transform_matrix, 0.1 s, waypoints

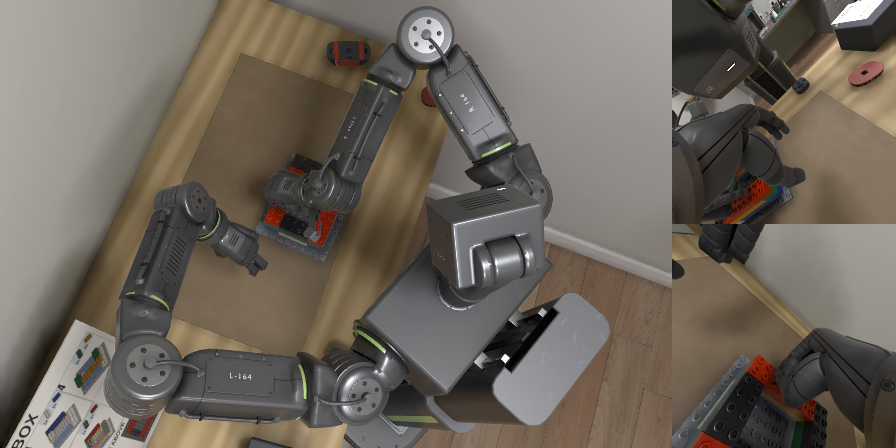R 396 23 97, 0 0 -100, 94 33 0, 0, tips 19 38 68, 14 41 105, 5 37 62, -9 34 57, -19 32 52. L 366 165 138, 0 0 -100, 95 32 0, 51, tips 13 -7 104, 20 -71 106, 5 -71 105, -8 -34 55, -18 -33 50. Base. Camera 137 322 1346, 12 -27 -96, -73 -67 10
right matrix: -0.332 0.943 -0.003 0.396 0.943 0.332 -0.004 0.023 -0.003 -0.004 -1.000 0.097; gripper: 0.000; thumb: 0.019 0.038 0.068; index: 0.014 0.041 0.105; middle: 0.005 0.037 0.062; ring: -0.009 0.034 0.057; little: -0.019 0.032 0.052
left matrix: -0.325 0.946 -0.003 0.366 0.946 0.325 0.002 0.165 0.003 -0.003 -1.000 0.138; gripper: 0.051; thumb: 0.013 -0.007 0.104; index: 0.020 -0.071 0.106; middle: 0.005 -0.071 0.105; ring: -0.008 -0.034 0.055; little: -0.018 -0.033 0.050
base: 0.000 0.000 0.000

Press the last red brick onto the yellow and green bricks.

right matrix: -0.333 0.943 0.000 0.395 0.943 0.333 -0.003 0.023 -0.003 -0.001 -1.000 0.070; thumb: 0.018 0.037 0.068; index: 0.015 0.040 0.104; ring: -0.009 0.034 0.056; little: -0.019 0.033 0.050
left matrix: -0.322 0.947 -0.006 0.367 0.947 0.322 0.004 0.165 0.005 -0.004 -1.000 0.138; gripper: 0.052; index: 0.020 -0.070 0.106; middle: 0.005 -0.070 0.105; ring: -0.008 -0.034 0.056; little: -0.017 -0.033 0.049
